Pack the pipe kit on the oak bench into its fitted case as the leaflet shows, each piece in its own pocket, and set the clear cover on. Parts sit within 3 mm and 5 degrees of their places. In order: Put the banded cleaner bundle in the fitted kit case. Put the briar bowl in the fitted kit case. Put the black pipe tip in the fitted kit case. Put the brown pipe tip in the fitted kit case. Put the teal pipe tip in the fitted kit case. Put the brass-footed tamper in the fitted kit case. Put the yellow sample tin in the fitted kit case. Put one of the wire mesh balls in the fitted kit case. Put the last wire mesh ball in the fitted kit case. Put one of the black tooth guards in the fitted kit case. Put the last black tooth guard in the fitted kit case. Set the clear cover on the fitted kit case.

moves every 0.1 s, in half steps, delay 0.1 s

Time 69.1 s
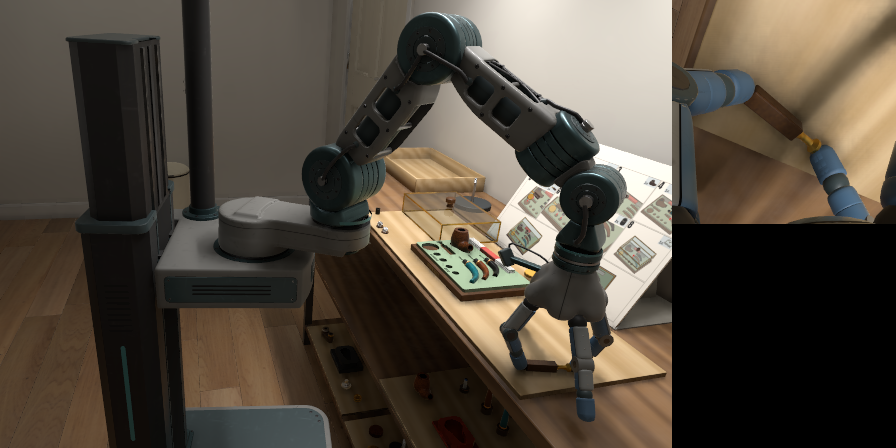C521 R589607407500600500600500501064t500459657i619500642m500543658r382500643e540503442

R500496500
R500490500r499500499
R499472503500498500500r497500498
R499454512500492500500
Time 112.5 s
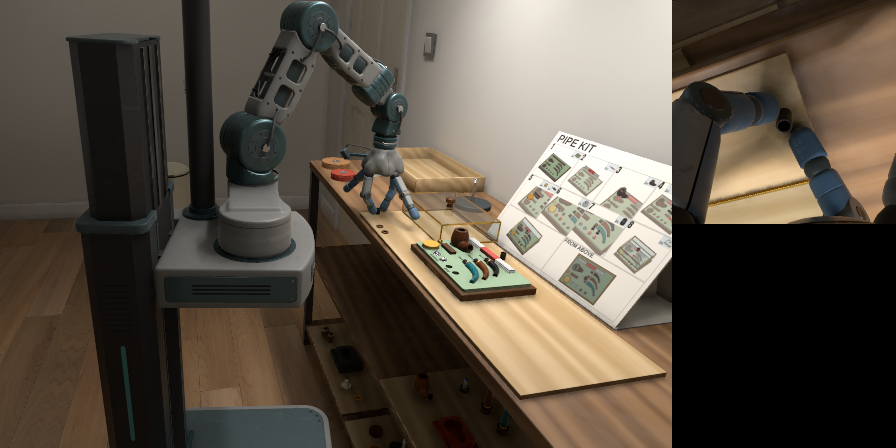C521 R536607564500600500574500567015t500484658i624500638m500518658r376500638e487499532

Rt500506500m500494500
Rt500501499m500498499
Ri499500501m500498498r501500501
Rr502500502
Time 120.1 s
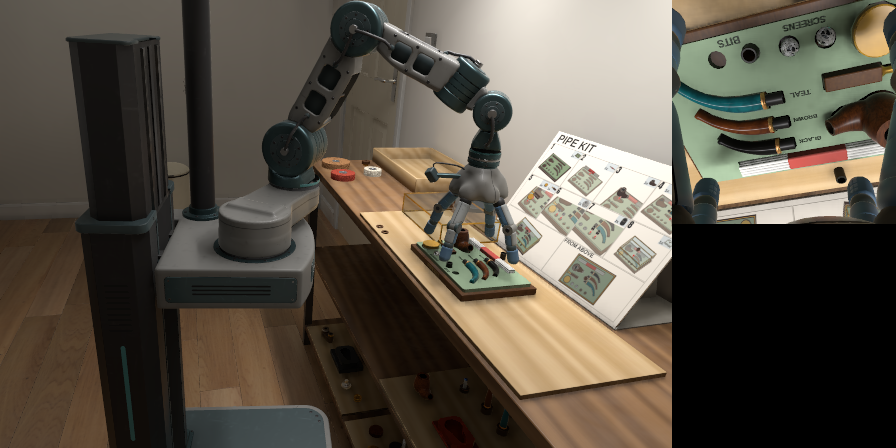C521 R576594487500600499566501575160t500408658i592500658m500592658r408500658e513499505

R500476500500498500500t500511500i489500500m500490500r511500500
R500476500t500512500i489500500m500489500r511500500
R503474501502500499500t500512500i489500500m500488500r511500500
R501470502501500497500t500511500i490500500m500489500r511500500
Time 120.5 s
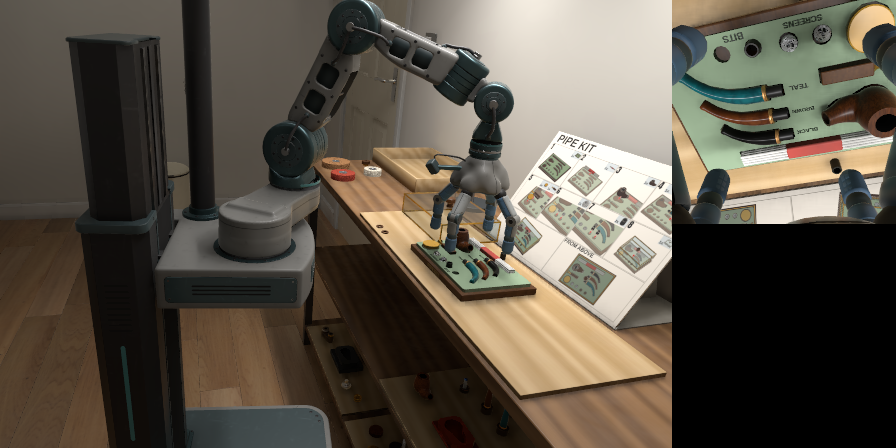C521 R576590487500600499566501575135t500424658i577500658m500578658r423500658e511498505

R499466503500498496500t500512500i489500500m500489500r511500500
R499460503502498495500t500512500i489500500m500489500r511500500
R500458504502498495500t500512500i489500500m500489500r511500500
R500456504501496493500t500512500i489500500m500489500r511500500
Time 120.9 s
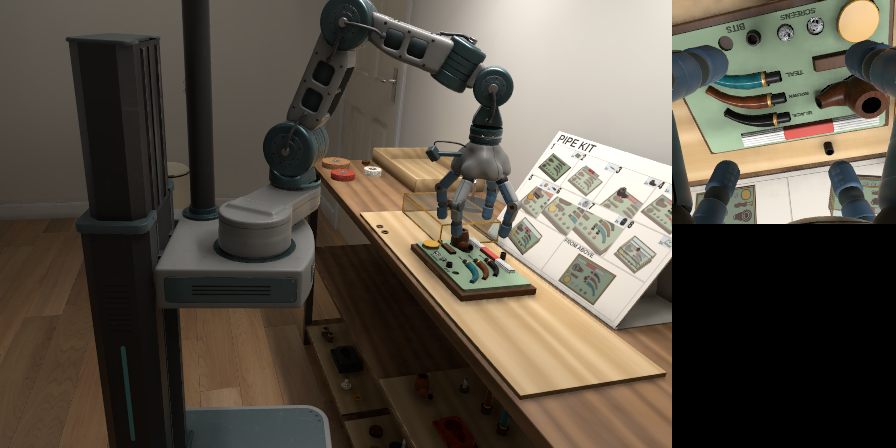C521 R576582487503600500565498576105t500440658i564500658m500564658r436500658e508496506

R499458507502496490500t500512500i489500500m500488500r512500500
R500458509502496486500t500512500i488500500m500488500r512500500
R500460511503494481500t500512500i488500500m500488500r512500500
R501460513502494479500t500513500i487500500m500487500r513500500
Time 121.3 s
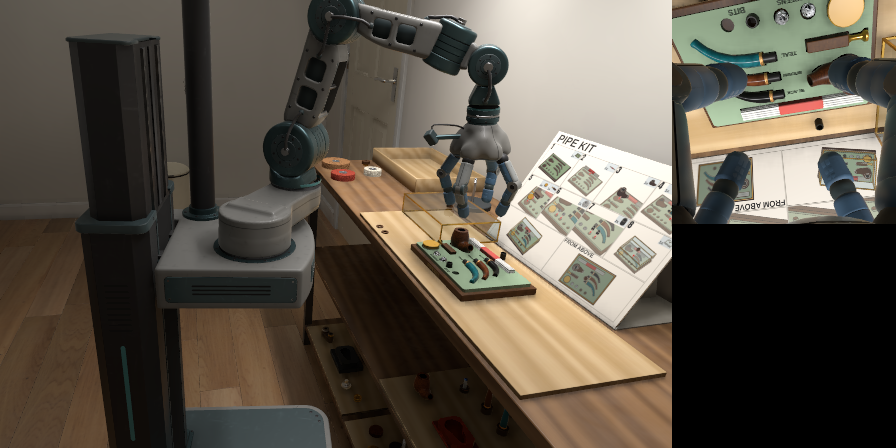C521 R576573489510599502563492578077t500455658i551500658m500551658r450500658e501494507

R502458514504494479500t500513500i487500500m500487500r513500500
R502460514504494479500t500513500i486500500m500487500r513500500
R501470513502494484500t500513500i486500500m500487500r513500500
R502480510500494491500t500506499i486500499m500487499r513500499
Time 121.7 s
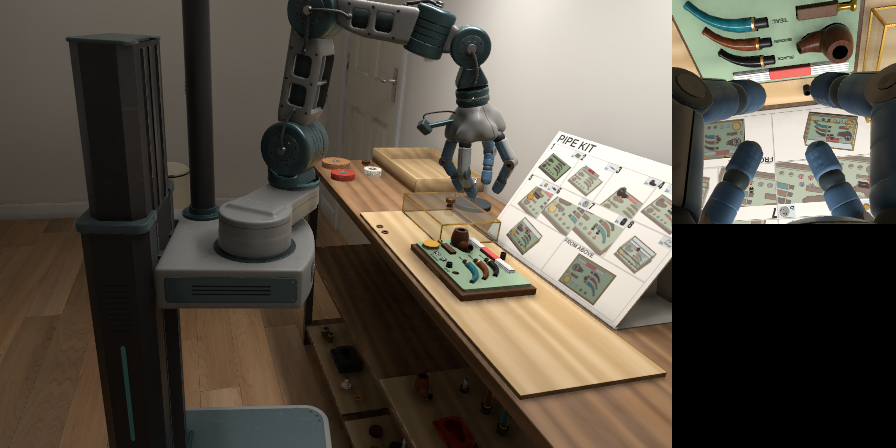C521 R577564492526597504557481580045t500471658i536500658m500536658r465500658e492492510

R506488508499496498500t500503499i490500499m500490499r510500499
R505492506499498503500t500503499i497500499m500498499r502500499
R504496509498498505500t500503500i496500500m500496500r504500500
R504498509499496507500t500499500i498500500m500499500r501500500
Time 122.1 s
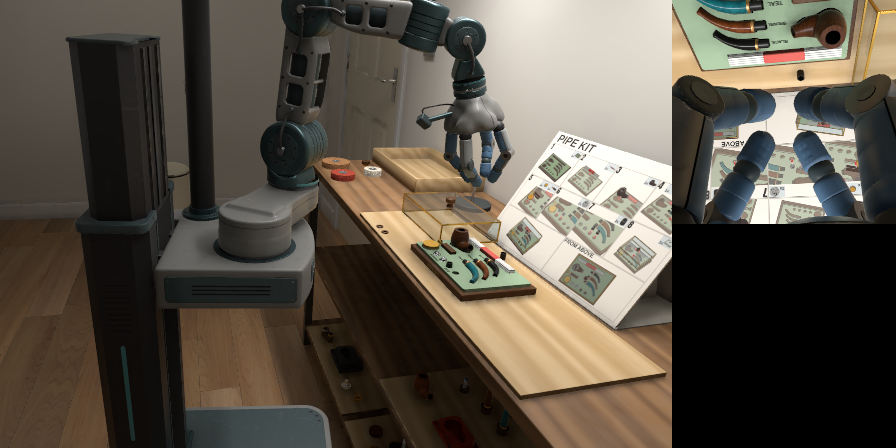C521 R577561494529596504554480582025t500479657i523500657m500523657r477500657e490492510

R516502512498496510500t500499500i498500499m500498499r502500499
R530506513497496512500t500500501i499500500m500499500r501500500
R538510516498496514500t500502500i499500500m500499500r501500500
R540512515498496516500i499500500
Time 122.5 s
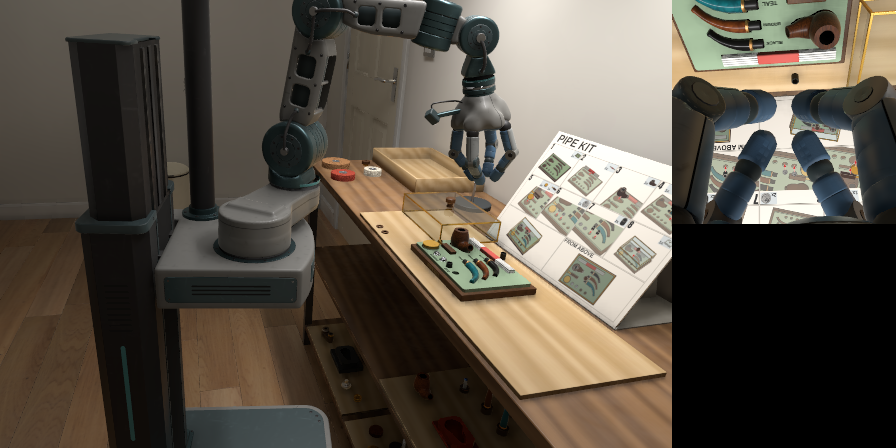C521 R581561496522598503553485584023t500479657i521500657m500522657r479500657e497492509

R540512515497496517500t500501500i498500500m500497500r502500500
R540516515496496515500t500501500m500499500r501500500
R535522515499496512500
R532526512500498509500m500499500r501500500
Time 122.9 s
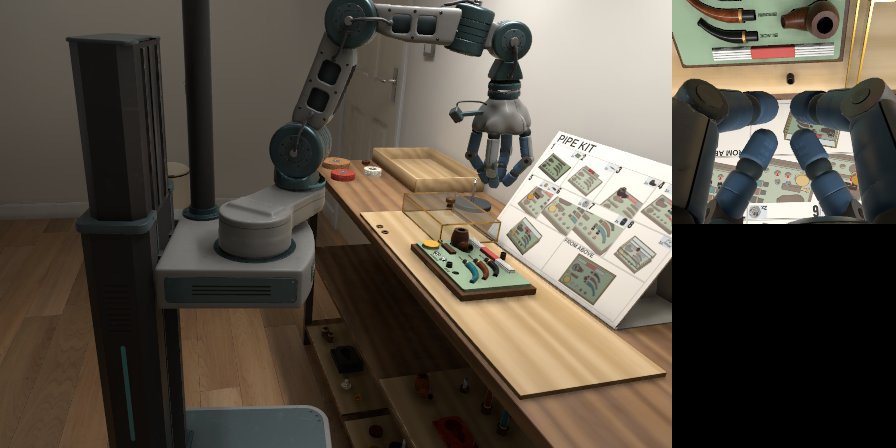C521 R589564500510600501552494585020t500481657i519500657m500520657r480500657e511496508

R529530511499498507500
R529532511499496507500t500499500e539524504
R526532510498498505500
R521534508498498505500
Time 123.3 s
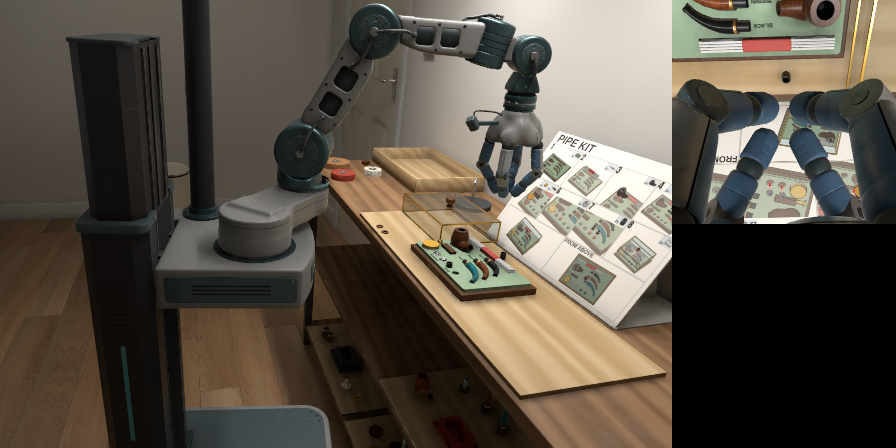C521 R595570502503600501550498587019t500481657i519500657m500519657r481500657e522500508

R516538506
R511540504
R507542501500498500500
R505542502
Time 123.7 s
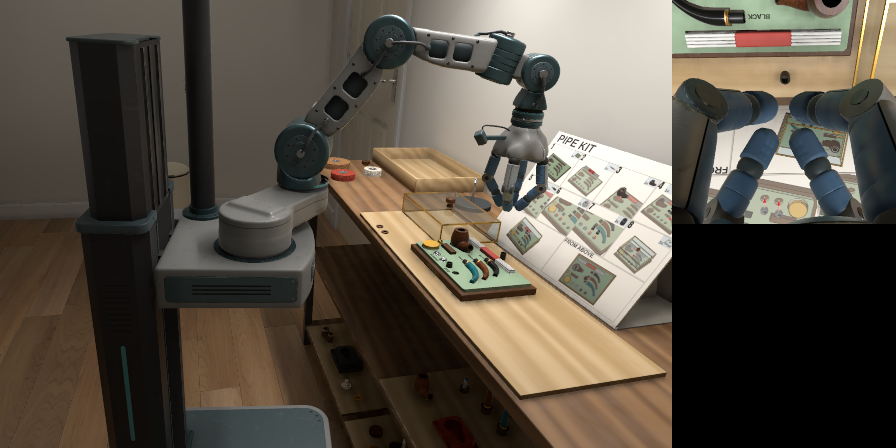C521 R599578504500600500549500587019t500481657i519500657m500519657r481500657e527504508

R505540502
R503538503
R503536501
R500534500
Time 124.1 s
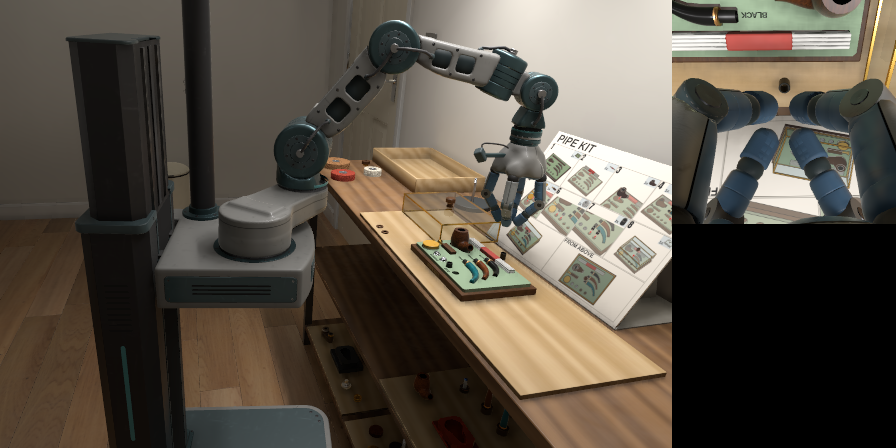C521 R600587504500600500548500587019t500481657i519500657m500519657r481500657e530506508

R500532500
R500532500
R499530498
R499524498
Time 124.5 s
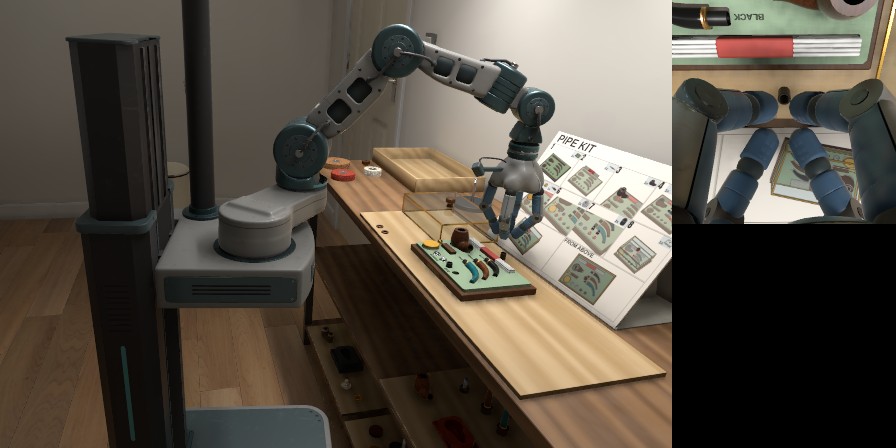C521 R600594504500600500548500587019t500481657i519500657m500519657r481500657e532507508

R500518500
R500518500
R500518500
R500516500
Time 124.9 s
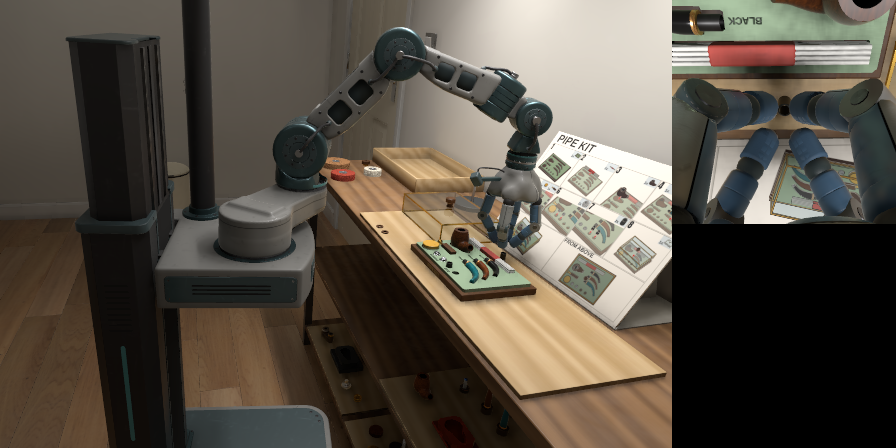C521 R600599504500600500548500587019t500481657i519500657m500519657r481500657e533508508

R500510500
hold
hold
hold
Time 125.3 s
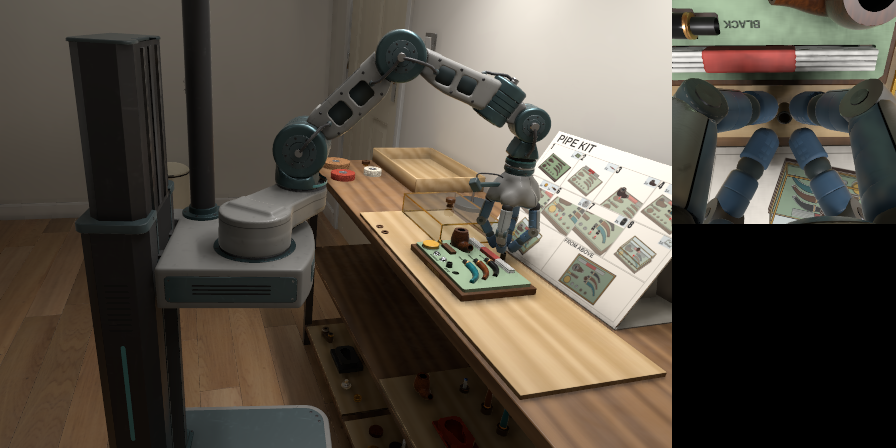C521 R600602504500600500548500587019t500481657i519500657m500519657r481500657e533509508

R505512502
R510524502e512516501
R507528501e510518502
R503522501
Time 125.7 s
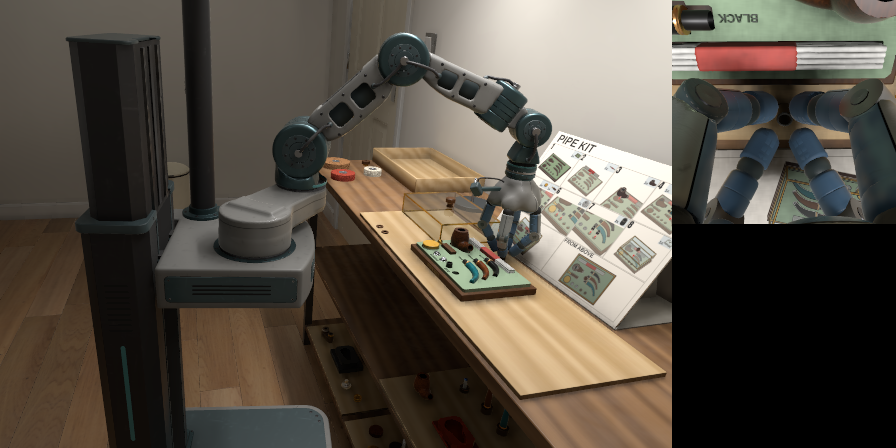C521 R601605504500600500549500587019t500481657i519500657m500519657r481500657e535511508

R501512502
R500504500
hold
Rt500504500i496500500m500496500r504500500
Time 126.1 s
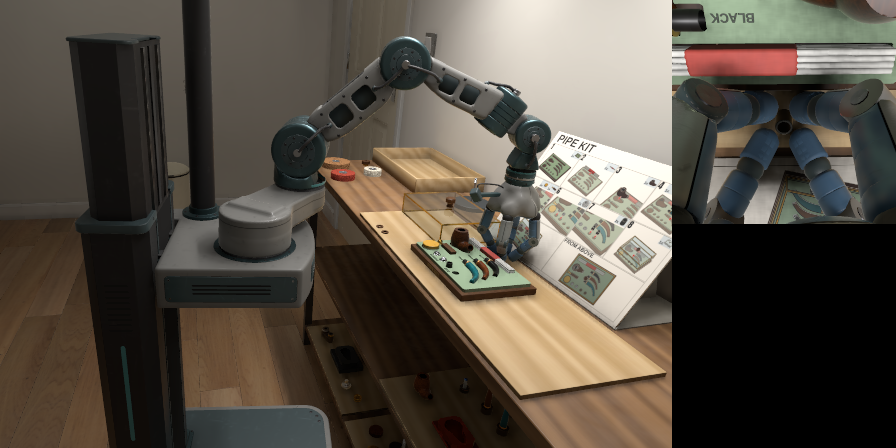C521 R601607505500600500548500587019t500481657i519500657m500519657r481500657e536512509

hold
Rt500505500i496500500
Rt500501500
Rt500501500m500499500
